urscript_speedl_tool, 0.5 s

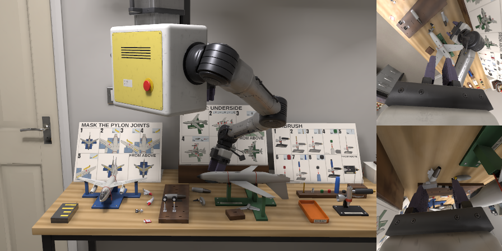R 123 543 1563, -33 91 -23, 40 -8 -91, 54. L 78 205 1488, -3 100 4, 72 -1 69, 18. Base. Camera 643, 0 21 98, 100 0 0

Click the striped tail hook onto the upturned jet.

speedl(in_tool([-0.116, 0.161, -0.119, -0.31, -1.25, 0.10]), a=5) # right
rq_move(125) # right
speedl(in_tool([-0.093, -0.005, 0.224, -0.11, -0.46, 0.21]), a=5) # left
rq_move(205) # left
set_base([0.000, 0.000, 0.000])
